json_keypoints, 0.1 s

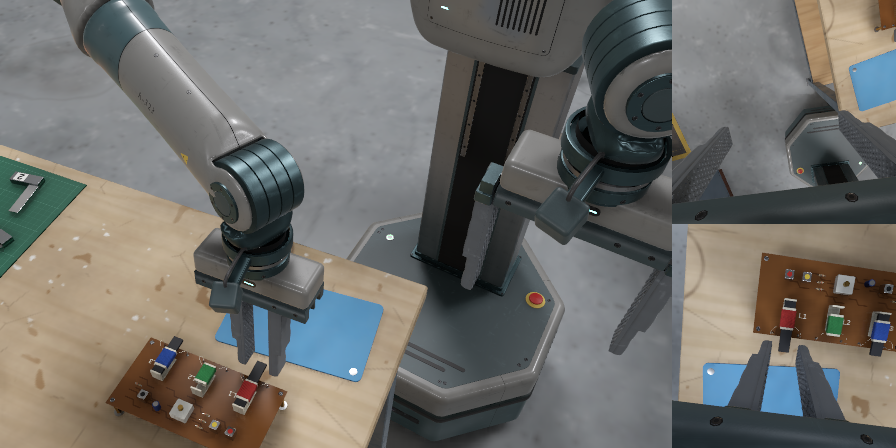R 655 -47 56, 14 2 -99, 12 -99 0, 30. L 562 219 247, 0 0 -100, 0 -100 0, 128. Camera 938 216 734, -57 -32 -76, -50 87 0
{"right": {"points": [638.3, -49.0, 175.1, 652.0, -22.3, 56.3, 657.9, -71.7, 56.2]}, "left": {"points": [562.0, 218.6, 367.2, 561.8, 144.5, 247.2, 561.7, 292.5, 247.1]}}

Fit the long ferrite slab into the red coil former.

{"right": {"points": [620.0, -50.9, 211.5, 633.8, -24.2, 92.7, 639.6, -73.5, 92.7]}, "left": {"points": [561.8, 218.4, 367.2, 561.7, 144.4, 247.2, 561.6, 292.4, 247.2]}}
